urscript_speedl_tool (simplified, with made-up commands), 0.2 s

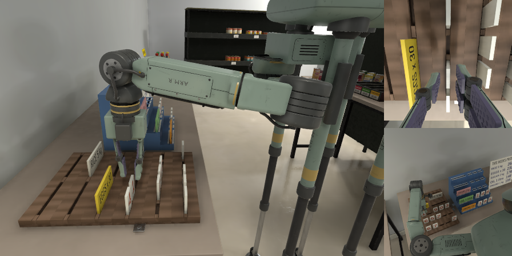R -141 326 510, 0 100 1, 100 0 6, 24. Base. Camera 400, 1 38 92, 100 -3 0

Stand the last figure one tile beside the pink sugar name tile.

speedl(in_tool([-0.019, 0.002, 0.107, 0.00, 0.00, 0.00]), a=5)
rq_move(204)
set_base([0.000, 0.000, 0.00])
